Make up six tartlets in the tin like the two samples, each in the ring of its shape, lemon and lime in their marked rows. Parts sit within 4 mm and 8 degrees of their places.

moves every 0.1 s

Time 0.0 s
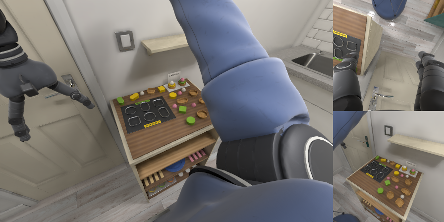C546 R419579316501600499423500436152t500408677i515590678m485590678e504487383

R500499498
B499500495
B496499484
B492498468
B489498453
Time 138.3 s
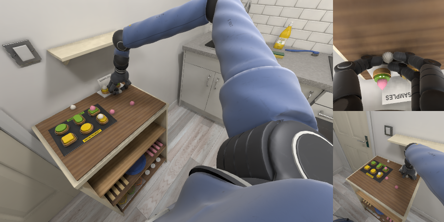C546 R421638428467593517429487431015t500476659i515520660m485508660e552521402

hold
Rt500505499i500496499m500499500
R500493499m500499500
R499486498e499493498
R497475493500501500500i500494498
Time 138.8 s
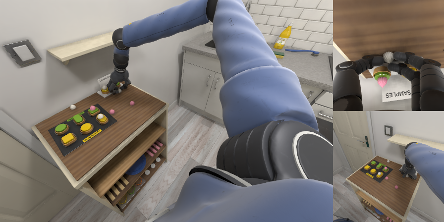C546 R421636428467593517429487431014t500478659i515520661m485508659e552519402

R495468484500503500500
R492470469500504500500
R489477456500504500500e487485496
R486485448500504499500e481487497
R485490446500504500500e478489497
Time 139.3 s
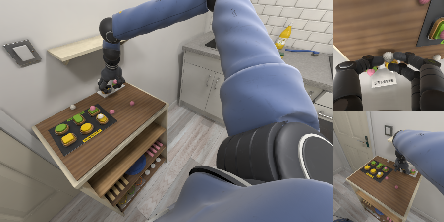C546 R417623412468593519425487436013t500478659i515520661m485508659e548511399

R485495445500504500500e474491497
R485495445500504500500e471490496
R485496444500504500500e468491496
R486497445500504500500e466492495
R486499445499504500500e463492493
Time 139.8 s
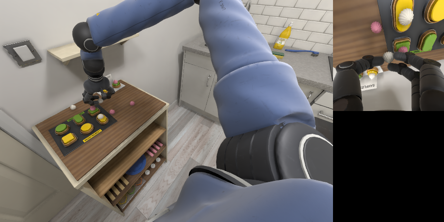C546 R410622384469592522420487442013t500478659i515520661m485508659e532505397

R485500445499503500500e460492491
R485500444500503500500
R486501446500504500500
R488505452500504500500
R491509462499504499500e463499489
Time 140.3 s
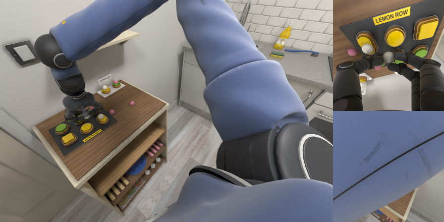C546 R403623357471592525416487448013t500478659i515520661m485508659e509500391

R494510477499503500500
R497509489500502500500
R500506497500501500500
R500502499
hold
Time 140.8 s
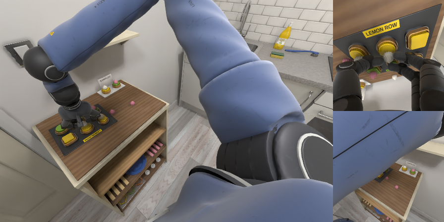C546 R402628351472593525414487451013t500478659i515520661m485508659e501501389

hold
hold
R499503498
R500508497
R500508498
R500505498
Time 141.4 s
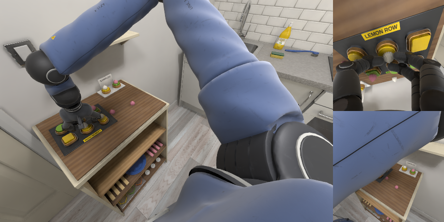C546 R401630351472593525414487451013t500478659i515520661m485508659e500503389

hold
R500500498
R500500499
hold
Rt500502499i500496498
Rt500501500i500498500
R500501499t500499500i500501500m500501500
Rt500498500i500502500m500503500
Rt500496500i500504500m500504500
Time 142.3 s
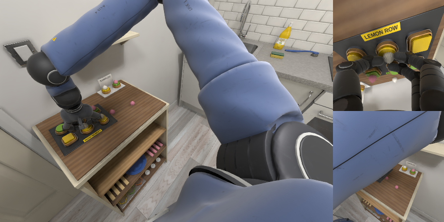C546 R401631351472593525414487451015t500477659i515521660m485509659e500504390

R500497499t500495500i500505501m500505500
R500492499t500488500i500514501m500518501
R499486498t500491501i500511500m500517501
R500482499t500496499i500504499e507490498
R504480503499499499500t500501499m500506500e515489500
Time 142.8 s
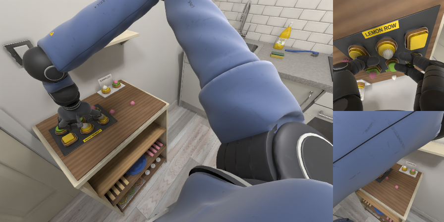C546 R401628350472593525414487451040t500467660i515532661m485526660e501500389

R510481509498498498500t500502499
R522488521497496496500
R532496531496494494500t500501500i500499500
R538500537495494494500e557510516
R538502538495494494500e554509512
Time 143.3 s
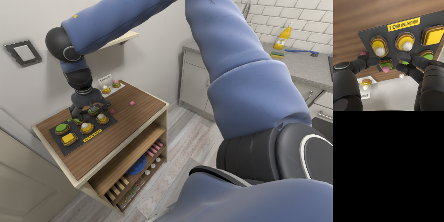C546 R414622363477596517417490445038t500469659i515530660m485529660e523500394

R538502537496493494500e549510509
R537502536496493493500e544511508
R538503536496494493500e541511506
R537503537497494493500e537509504
R538504537497493492500e531507502
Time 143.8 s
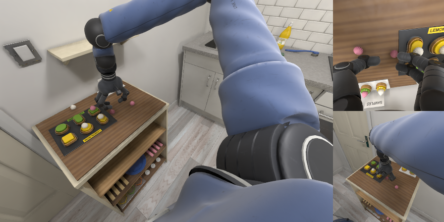C546 R434624382486599507424494435038t500469659i515530660m485529660e546505397

R537504536497493492500e525506501
R532507531497494492500e517505501
R526508525498494493500e507504501
R515509515499494493500
R506509506499496495500
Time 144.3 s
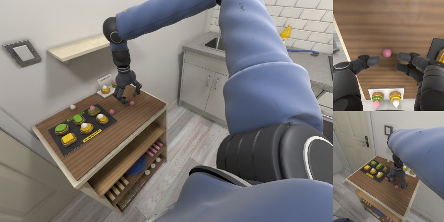C546 R449628397496600501431498427038t500469659i515530660m485529660e553506398

R501506500500498497500
R500502499
hold
R500498498500500500500
R500498499
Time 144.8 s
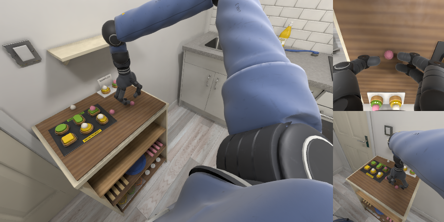C546 R449630398500600500433500425038t500469659i515530660m485529660e552507398

hold
R500500499t500504500i500496500m500496500
R499505498t500505500i500495500m500495500
R500511498i500495500m500495500
R500514498t500503500i500495500m500495500
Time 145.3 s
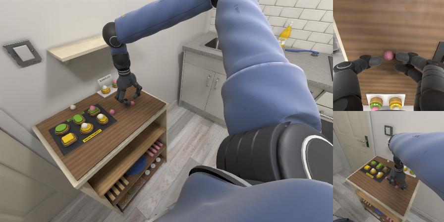C546 R449633398500600500433500425030t500473659i515525660m485525660e551509399

R500514498t500502500i500495500m500495500
R500511498t500503500i500495500m500495500
R500507498t500503500i500495500m500495500
Rt500504500i500495500m500495500
Rt500504500i500495500m500495500
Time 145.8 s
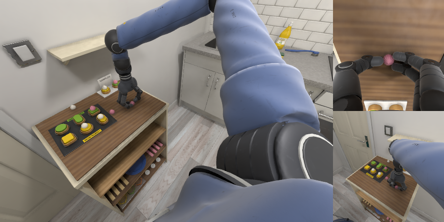C546 R450639398500600500433500425019t500477659i515518660m485518660e550512400

Rt500499500i500495500m500499500
Ri500495500
R500498499t500502499i500499499m500498499
R499496499t500505498m500497499
R498491498t500504499m500498499e499495498
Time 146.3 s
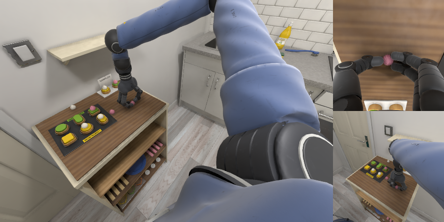C546 R450638398500600500433500425017t500477659i515515660m485517660e550512400

R495485497i500499500m500497499
R485482491t500503499i500498499m500496498
R472482484
R461486478e462491497
R456489475e456492496
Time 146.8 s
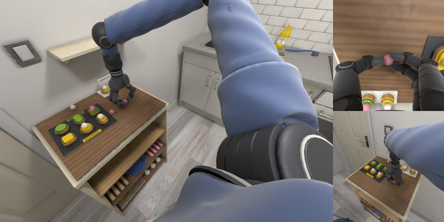C546 R441631393500600500433500425016t500478659i515515660m485518661e540506398

R454490473e454494495
R454491474e454497494
R454492474e455498493
R454493474m500495498e455499491
R454493473e455500490
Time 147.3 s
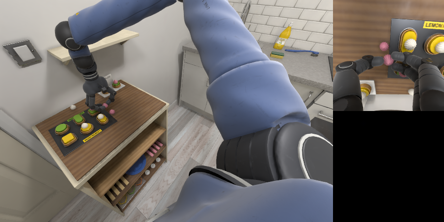C546 R415627379501600500433500425016t500478659i515515660m485518661e516503394

R453493473e455501488
R453495473e455502487
R455497474501500501500t500504498e456503486
R460499477e461504487
R467502481
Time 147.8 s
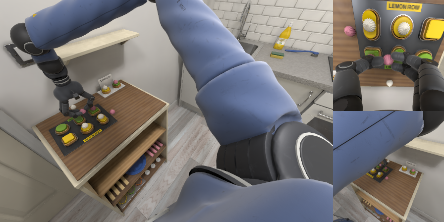C546 R394625367500600501433501425016t500478659i515515660m485518661e492503386

R480505488m500495497
R491507494
R498505498
hold
hold
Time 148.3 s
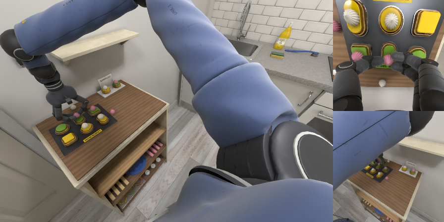C546 R386628363500600501433501426016t500478659i515515660m485518661e487505384

R499504498
R499509498
R500509498
R500505498
R500503498
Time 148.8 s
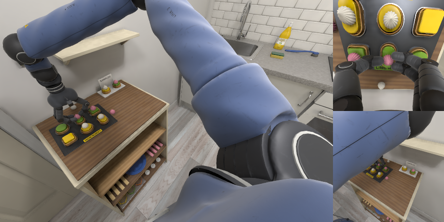C546 R386631363500600501433500426017t500477659i515515660m485518660e486507385

hold
hold
hold
R501501499
R502501498
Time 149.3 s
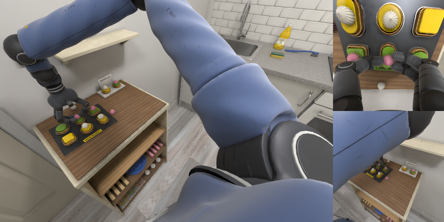C546 R386632363500600501433500426017t500478658i515516660m485518660e486508385

R502501498
hold
R501501499
hold
Rt500502500m500496498
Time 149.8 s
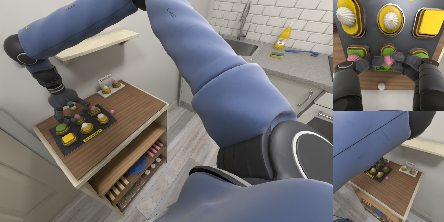C546 R386632363500600501433500425016t500478658i515516660m485518660e486508385

Rt500500501i500499500m500499500
R500501499t500499500i500501500m500501500
Rt500497500i500503500m500502500
Rt500496500i500504500m500504500
R501497499t500495500i500505500m500505500
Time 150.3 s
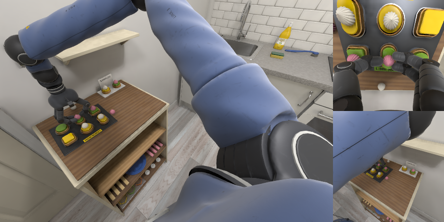C546 R386632363500600501433500425021t500475658i515518660m485519660e486508385

R501492499t500491501i500514500m500512500
R500486498t500495500
R498482500i500508500m500506500e501491496
R493485507501502501500i500502500e498493496
R486490516502504502500e495498497
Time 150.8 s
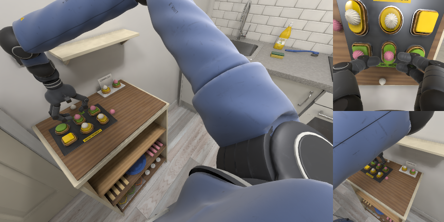C546 R385626364499600501433500426039t500469658i515530660m485530660e487504384

R477495526503506503500t500500501e491504497
R471498533504508504500e487509497
R469500537505509505500e486510497
R469501537506509505500e483511496
R473504532507509505500e483512496
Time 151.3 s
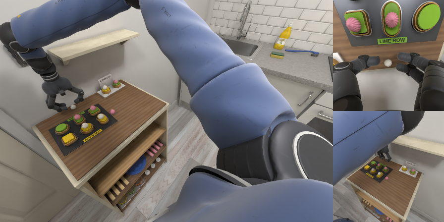C546 R371626382493599508423500436039t500469659i515530660m485530660e481507382

R478506525507508505500e486512497
R487508514506507504500e492512500
R495509505504505503500e496511502
R499506500503503502500e499506502
R500502499
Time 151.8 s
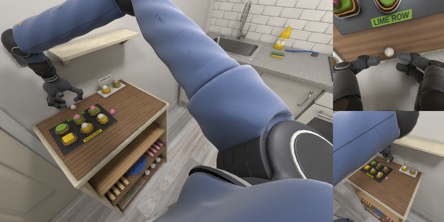C546 R365630390490598516417500445039t500469659i515530660m485530660e477511381

R500500498
hold
hold
hold
R501505498t500505500i500495500m500495500
R501511497
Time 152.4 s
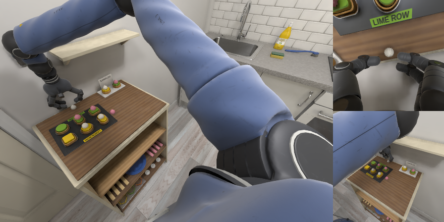C546 R365631389489598517416500445037t500470659i515529660m485529660e477511382

R501515497m500495500
R500514497t500503500i500495500m500495500
R500511498m500495500
R500506498t500503500i500495501m500495500
R500502499t500503500i500495501m500495500
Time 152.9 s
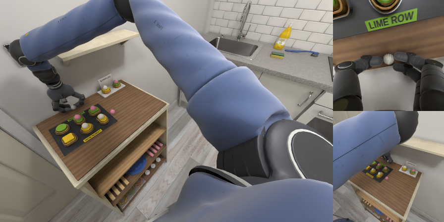C546 R365638389489598517416501445024t500475659i515522660m485521660e476516382

Rt500504500i500495500m500495500
Rt500504500i500495500m500495500
Rt500504500i500495500m500495500
R500498498t500500499i500499499m500500499
R500496498t500501498i500498499m500499499
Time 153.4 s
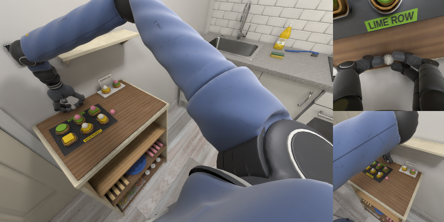C546 R365638389489598517416500445016t500478660i515517661m485517661e476516383

R500490499t500502497i500498498m500498498
R500483498t500504499i500497499m500497499e502493498
R504474490500502501500e504486497
R508469479500504500500e506482496
R514473465500505500500t500503498e506484497
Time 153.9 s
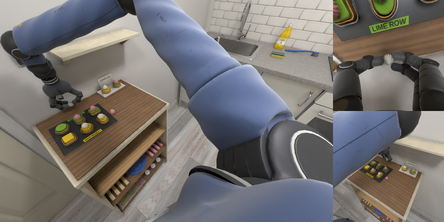C546 R367629385489598518415500448016t500478659i515517661m485517660e479509381

R518482454500506500500e505488498
R521490449500506500500e503492498
R522493448500505500500e502493498
R523497447499505499500e498496497
R522498447499506499500e494486490
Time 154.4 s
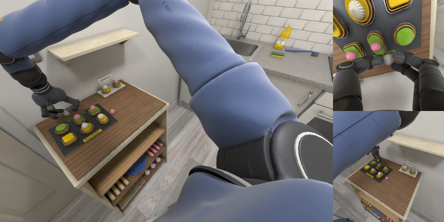C546 R376623363490598520411499455016t500478659i515517661m485517660e481503380

R521500447499506499500e490479484
R521500447499505499500e490484486
R520503453499505499500e490496492
R516507462499506500500e489504495
R509510477499505500500
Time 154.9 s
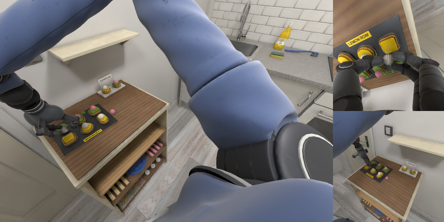C546 R388625337492598520406499466016t500478659i515517661m485517660e476496374

R504510488500503499500
R501506496
hold
R500499498499500500500
R500499498
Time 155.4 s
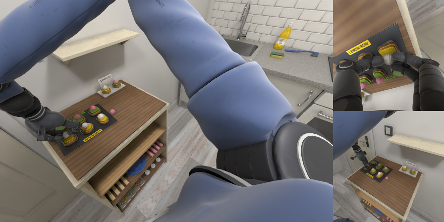C546 R389628334493598520405500469016t500478659i515517661m485517660e474498374

hold
Rt500503499i500496497m500496498
hold
R500503499
R500507498
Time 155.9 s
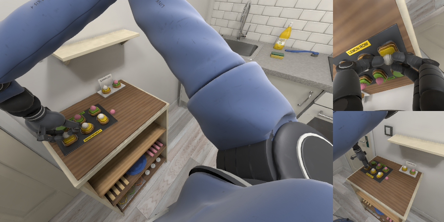C546 R389628334493598520405500468016t500478659i515517660m485517660e474499374

R500507498
R500505498t500503499i500499501m500498500
Rm500499501
hold
hold
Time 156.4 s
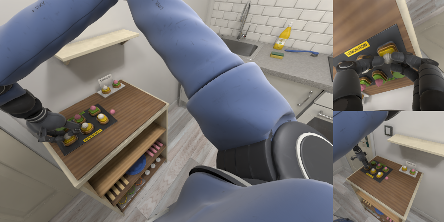C546 R389630334493598520405500468014t500478659i515515659m485515658e473500374

R500502499t500503499
R500499499t500501499m500499499
Rt500499500i500500499m500499498
R501498498t500498500i500502499m500501498
R501495498t500496500i500504499m500503499
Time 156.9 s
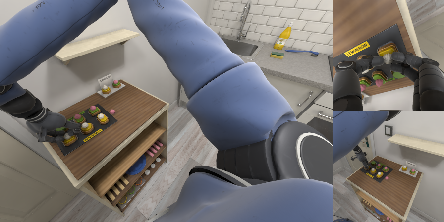C546 R389630333493598520405500468016t500477659i515516659m485516658e473500374

R500491498t500495500i500507500m500507500
R500486499t500492500i500512501m500512501
R500482499500501500500e505490498
R502480502499503500500i500507501m500508502e509488499
R506482508497506499500t500499500m500504501e514482498
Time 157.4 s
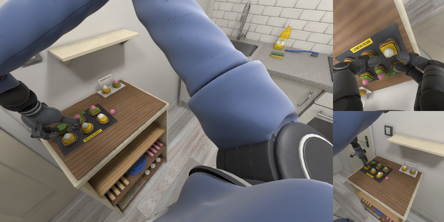C546 R390623334493598519405500470036t500469659i515528660m485527659e476495374

R515489520495511498500e524484505
R523496531493514498500i500501500e534496517
R528502537492515499500e541510528
R529503538492515499500e544516530
R529503537492515499500e544517528
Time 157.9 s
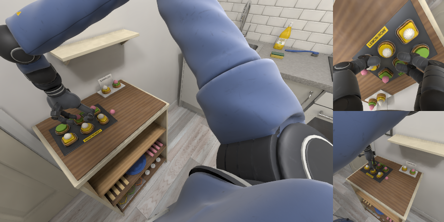C546 R401621349499600508400499493038t500469659i515529660m485529660e494493382

R529503535492515499500e545518526
R529503535492515500500e547518524
R529504536492516501500e548520522
R529505537492516501500e549522521
R528506536492515501500e548529521
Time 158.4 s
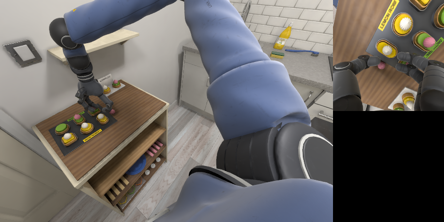C546 R417624370498600492403500524038t500469659i515529660m485529660e519502394

R525509530492515502500
R520510524493515502500
R512509514495512502500
R504508505496509502500
R500505499498505501500
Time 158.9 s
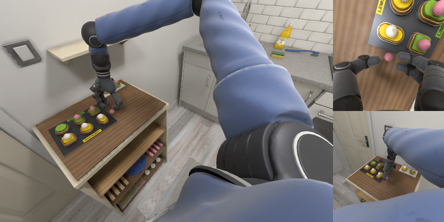C546 R424629379491598482411501545038t500469659i515529660m485529660e536515401

R500502499
hold
hold
hold
R500506498t500506500i500495500m500495500
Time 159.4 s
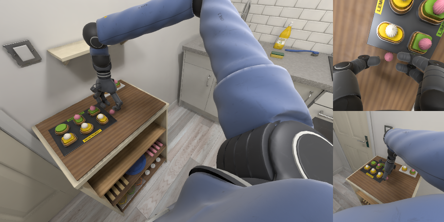C546 R424630379491598482411500545038t500469659i515529660m485529660e537515401

R499512498
R499516499i500495500m500495500
R499515499t500503500i500495500m500495500
R500512498i500495500m500495500e499507502
R500507498t500502500i500495500m500495500e500504501
